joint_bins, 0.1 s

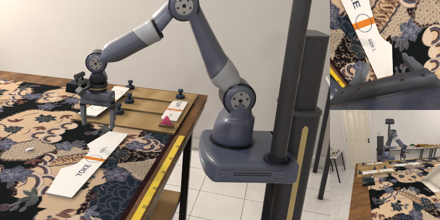R joints 0 39 81 0 60 -73, 544 4 84, 0 1 -100, 96 -29 0, 96. Torso joints 446. Base. Camera 381 1291 614, -5 -94 -35, -100 4 4

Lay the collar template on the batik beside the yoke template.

138 129 126 128 129 118 222 128 128 128 128
